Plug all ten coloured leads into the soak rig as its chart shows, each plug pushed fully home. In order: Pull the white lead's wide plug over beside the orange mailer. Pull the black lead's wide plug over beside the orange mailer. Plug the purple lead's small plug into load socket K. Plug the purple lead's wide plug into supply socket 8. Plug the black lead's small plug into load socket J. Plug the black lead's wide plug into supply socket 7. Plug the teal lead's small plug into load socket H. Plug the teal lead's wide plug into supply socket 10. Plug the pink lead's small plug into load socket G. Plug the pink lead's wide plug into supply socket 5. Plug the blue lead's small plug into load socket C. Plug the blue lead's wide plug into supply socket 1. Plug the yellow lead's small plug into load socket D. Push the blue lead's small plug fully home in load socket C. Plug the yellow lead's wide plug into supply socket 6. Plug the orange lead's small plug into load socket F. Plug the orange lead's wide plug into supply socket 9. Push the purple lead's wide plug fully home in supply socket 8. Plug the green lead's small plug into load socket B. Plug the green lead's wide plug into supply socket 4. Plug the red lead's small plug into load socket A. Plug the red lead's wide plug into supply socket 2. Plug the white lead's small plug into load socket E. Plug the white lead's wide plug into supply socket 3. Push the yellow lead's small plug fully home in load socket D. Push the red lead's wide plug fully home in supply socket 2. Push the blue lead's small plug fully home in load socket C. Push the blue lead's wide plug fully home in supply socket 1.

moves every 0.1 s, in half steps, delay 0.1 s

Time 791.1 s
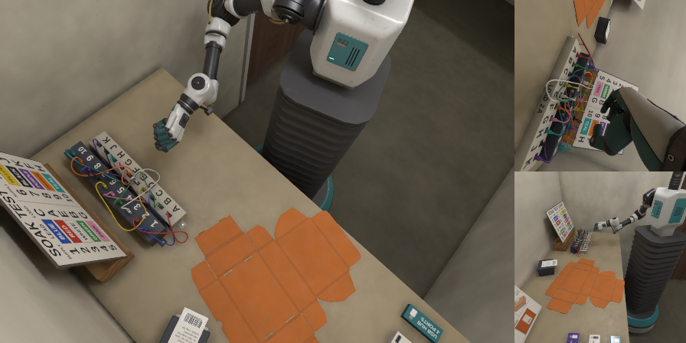C566 R445761389412543480520496402013t518527607i517567608m506544574r490541566l479539559e498726497

hold
R502500494
hold
hold
hold
hold
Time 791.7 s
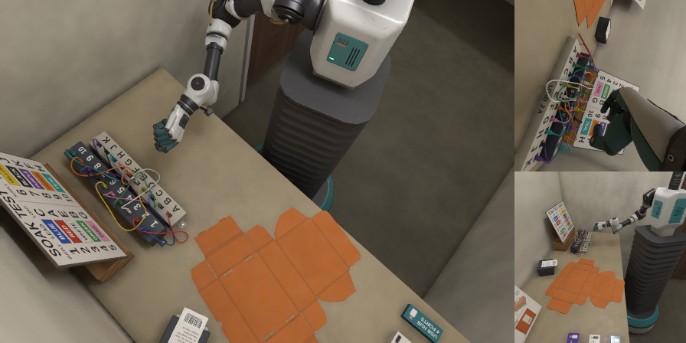C566 R445761388412543480520497402013t518527607i517567608m506544574r490541566l479539559e499727497

hold
hold
hold
hold
hold
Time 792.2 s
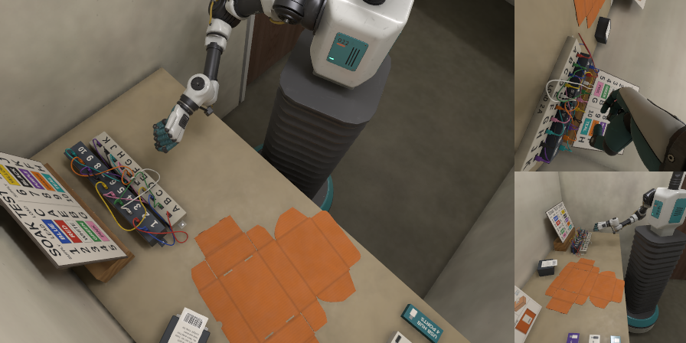C566 R445761388412543480520497402013t518527607i517567608m506544574r490541566l479539559e499727497

hold
hold
hold
hold
hold
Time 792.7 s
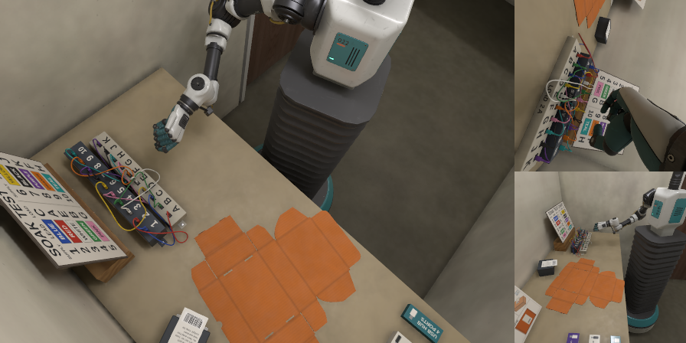C566 R445761388412543480520497402013t518527607i517567608m506544574r490541566l479539559e499727497

done
